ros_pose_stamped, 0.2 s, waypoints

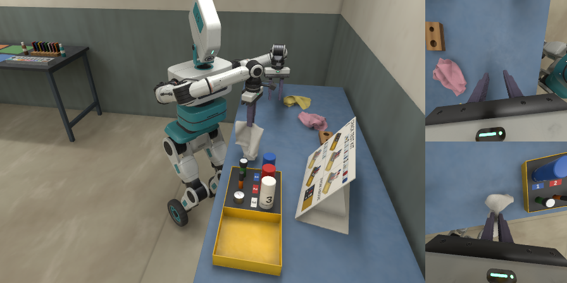R 465 -42 201, 0 0 -100, 35 -94 0, 11. L 325 294 168, 10 -9 -99, -64 -77 0, 42. Base. Camera 1243 -895 888, -64 52 -57, 64 77 -1
right_pose: {position: {x: 0.4654, y: -0.0422, z: 0.2006}, orientation: {x: -0.984, y: -0.177, z: 0.001, w: 0.000}}
right_gripper: {position: 0.0113}
left_pose: {position: {x: 0.3255, y: 0.2944, z: 0.1684}, orientation: {x: 0.938, y: -0.340, z: 0.064, w: 0.023}}
left_gripper: {position: 0.0419}
base: {forward: 0.0000, left: 0.0000, turn_left: 0.000}

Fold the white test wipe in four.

right_pose: {position: {x: 0.4649, y: -0.0423, z: 0.2022}, orientation: {x: -0.984, y: -0.177, z: 0.001, w: 0.001}}
right_gripper: {position: 0.0064}
left_pose: {position: {x: 0.3254, y: 0.2945, z: 0.1682}, orientation: {x: 0.938, y: -0.340, z: 0.064, w: 0.023}}
